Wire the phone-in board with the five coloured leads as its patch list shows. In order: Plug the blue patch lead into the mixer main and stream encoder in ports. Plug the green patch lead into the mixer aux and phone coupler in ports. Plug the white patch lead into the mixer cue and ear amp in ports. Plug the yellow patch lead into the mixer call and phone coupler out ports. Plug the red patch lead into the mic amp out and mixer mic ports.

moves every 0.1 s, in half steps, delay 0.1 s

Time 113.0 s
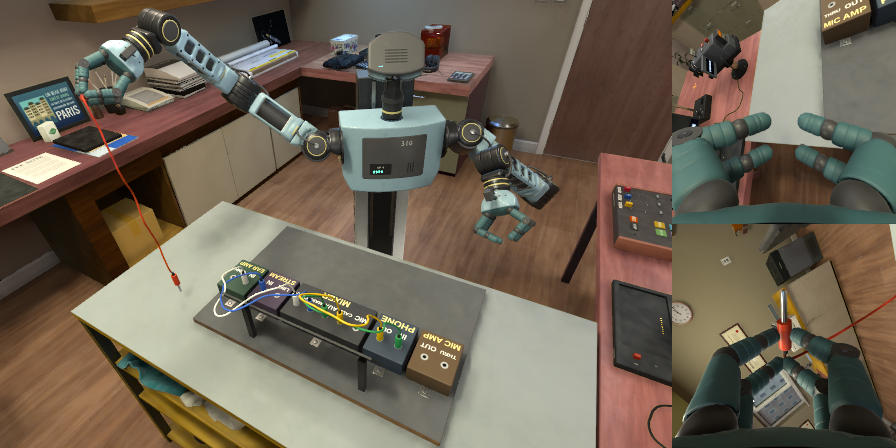C538 R372559439450539423557582504008t518489630i519513630m481504630r481494630e425590531 L597654423504564423421549537022t519519609i519481609m481481609r481519609e649663496

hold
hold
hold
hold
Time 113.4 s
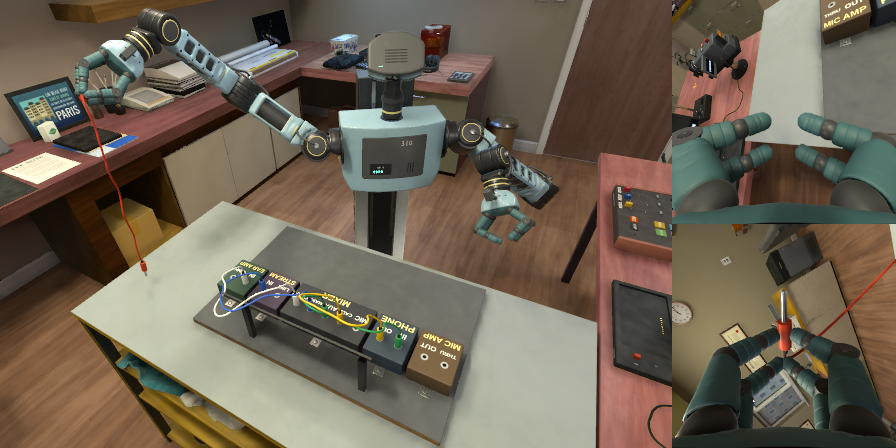C538 R372559439450539423557582504008t518489630i519513630m481504630r481494630e425590531 L597654423504564423421549537022t519519609i519481609m481481609r481519609e649663496

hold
B501505494
B502514483
B504526467
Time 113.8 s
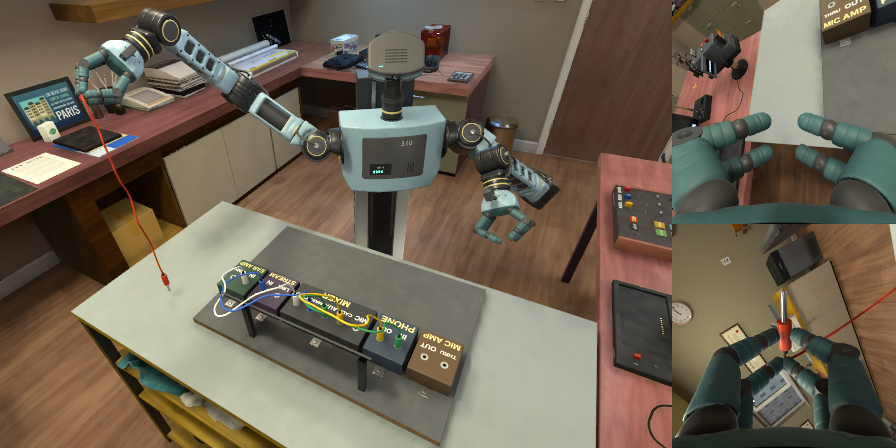C538 R372559439450539423557582504008t518489630i519513630m481504630r481494630e426590531 L597654423504564423421550537022t519519609i519481609m481481609r481519609e649663496

B507537453
B509547441
B511555432
B512559426
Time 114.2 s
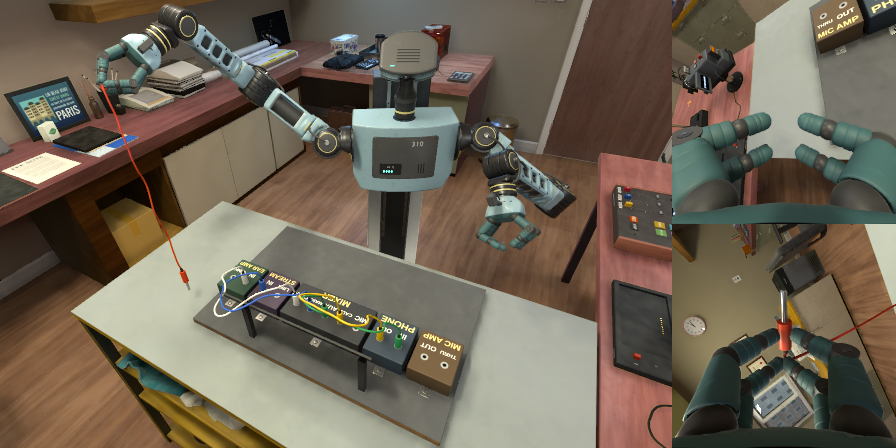C538 R375559458440539430557582497008t518489630i519513630m481504630r481494630e439590543 L596654414495564423426549546022t519519609i519481609m481481609r481519609e657663481

B513562422
B513562422
B513559425
B512554432
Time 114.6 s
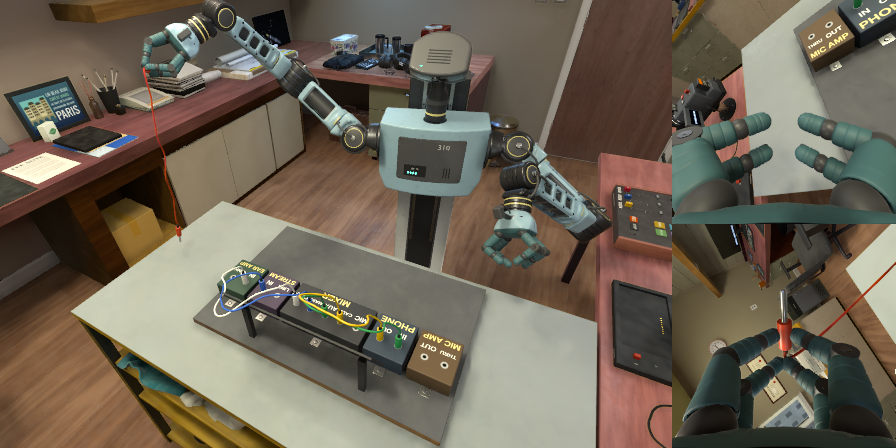C538 R386559491427539444555582485008t518489630i519513630m481504630r481494630e466590559 L592654400478564426438549561022t519519609i519481609m481481609r481519609e666663452

B509547441
B507538453
B505526466
B503514481
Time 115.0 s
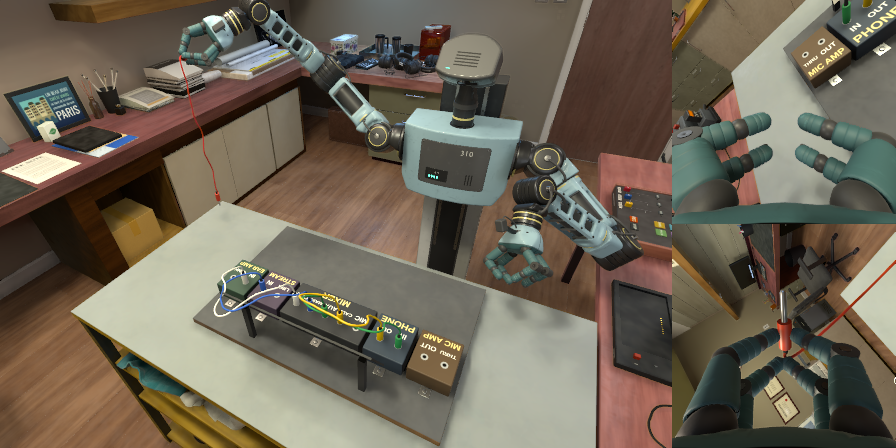C538 R400559514418539458552582475008t518489630i519513630m481504630r481494630e490590568 L587654389466564431449549571022t519519609i519481609m481481609r481519609e668663427

hold
hold
R498500505500500500500
hold
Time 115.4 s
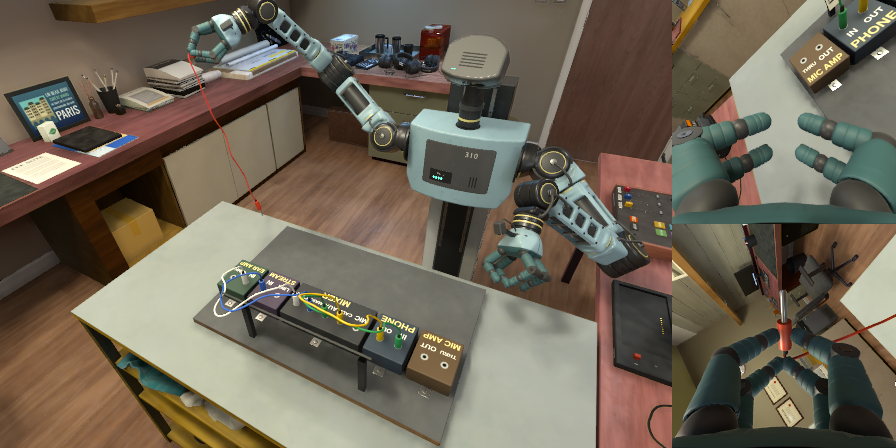C538 R402559518417539461551582474008t518489630i519513630m481504630r481494630e495590569 L585654387464564432452549572022t519519609i519481609m481481609r481519609e668663423

hold
hold
hold
hold
